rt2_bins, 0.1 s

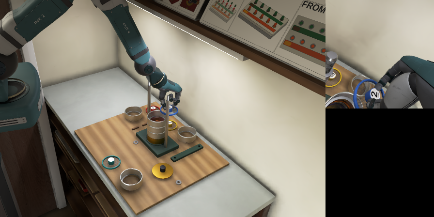R 618 57 202, -1 0 -100, 100 8 -1, 11, tips 15 27 124, 16 61 124, 7 45 63. Base. Camera 242 -935 928, 27 77 -57, 95 -31 3

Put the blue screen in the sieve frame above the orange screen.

0 119 130 124 128 126 130 255 128 128 128 128 128 128 128 128 128 128 128 128
